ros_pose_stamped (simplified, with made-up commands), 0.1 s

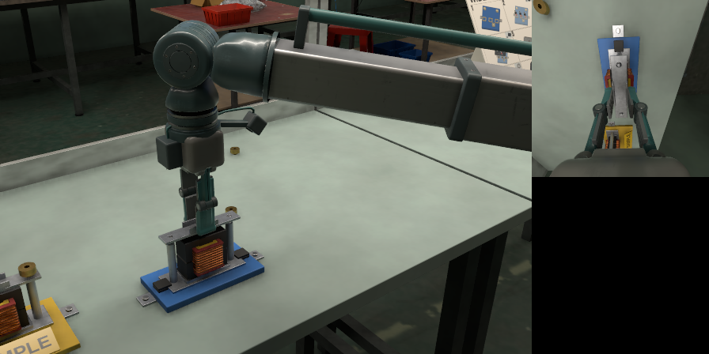R 881 -120 901, 0 0 -100, -58 82 0, 22. Base. Camera 789 571 1303, 0 -90 -44, -100 0 0
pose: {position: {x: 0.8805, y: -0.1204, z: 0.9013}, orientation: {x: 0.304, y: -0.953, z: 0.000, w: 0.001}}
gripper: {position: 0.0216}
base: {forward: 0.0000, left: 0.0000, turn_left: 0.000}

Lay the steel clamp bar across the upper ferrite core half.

pose: {position: {x: 0.8805, y: -0.1204, z: 0.8932}, orientation: {x: 0.304, y: -0.953, z: 0.000, w: 0.000}}
gripper: {position: 0.0000}
